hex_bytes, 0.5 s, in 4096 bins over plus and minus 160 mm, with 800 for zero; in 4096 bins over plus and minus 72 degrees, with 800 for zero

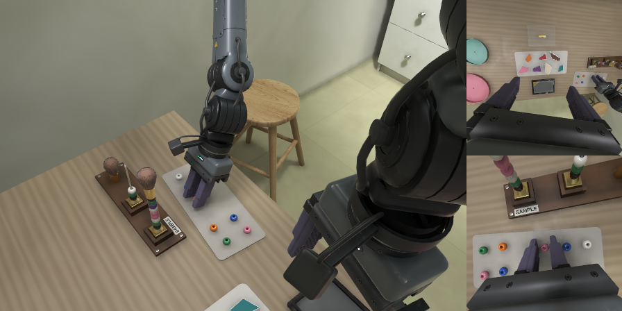R -83 739 596, -34 91 -26, -62 0 78, 25. L 96 384 197, -17 98 5, -44 -12 89, 94. Base. Camera 759, 0 71 70, 100 0 0

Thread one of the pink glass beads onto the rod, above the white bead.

89381970F800800800DCC800800800800800800000800800800
